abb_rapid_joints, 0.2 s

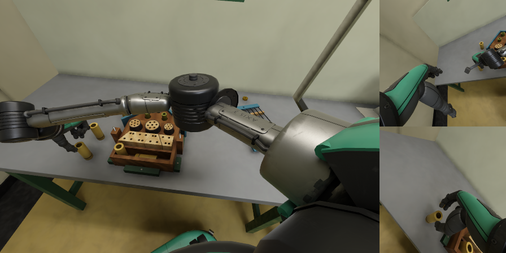R joints 84 -5 -90 71 41 -87 92, 533 133 93, 0 0 -100, 97 -24 0, 39, tips 15 21 124, 24 74 125, 6 74 125, -10 41 66, -22 39 59. L joints 107 85 -62 117 94 -91 24, 410 331 397, 0 0 -100, -99 16 0, 96, tips 15 12 123, 21 -106 124, 4 -106 125, -13 -107 122, -28 -104 102. Torso joints 271. Base. Head -28 43. Camera 114 -39 504, 58 -34 -74, -46 -88 4
T_ROB_R: MoveAbsJ [83.5,-4.8,-90.0,70.7,41.5,-87.3,91.9], vmax, fine, tool0;
T_ROB_R: g_MoveTo 38.5;
T_ROB_R: Set_thumb [15.1,20.6,124.0];
T_ROB_R: Set_index [23.5,74.2,125.0];
T_ROB_R: Set_middle [6.0,74.0,125.0];
T_ROB_R: Set_ring [-9.5,40.6,65.8];
T_ROB_R: Set_little [-21.6,39.1,59.3];
T_ROB_L: MoveAbsJ [107.4,84.6,-61.6,116.8,94.4,-91.2,24.5], vmax, fine, tool0;
T_ROB_L: g_MoveTo 96.0;
T_ROB_L: Set_thumb [15.1,12.0,123.1];
T_ROB_L: Set_index [21.1,-105.7,124.2];
T_ROB_L: Set_middle [4.0,-106.2,125.3];
T_ROB_L: Set_ring [-12.5,-106.9,121.5];
T_ROB_L: Set_little [-28.1,-104.4,102.2];
Set_torso [271.5];
Set_base [0.0,0.0,0.0];
Set_head [-27.8,43.0];

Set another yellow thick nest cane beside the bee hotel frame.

T_ROB_R: MoveAbsJ [82.6,-4.9,-91.4,70.1,41.0,-85.9,92.7], vmax, fine, tool0;
T_ROB_R: g_MoveTo 33.2;
T_ROB_R: Set_thumb [15.1,26.6,124.0];
T_ROB_R: Set_index [23.5,72.2,125.0];
T_ROB_R: Set_middle [6.0,71.0,125.0];
T_ROB_R: Set_ring [-9.5,40.6,64.8];
T_ROB_R: Set_little [-20.9,39.3,59.2];
T_ROB_L: MoveAbsJ [107.3,84.6,-61.7,116.9,94.4,-91.1,24.5], vmax, fine, tool0;
Set_base [0.0,-0.1,0.0];
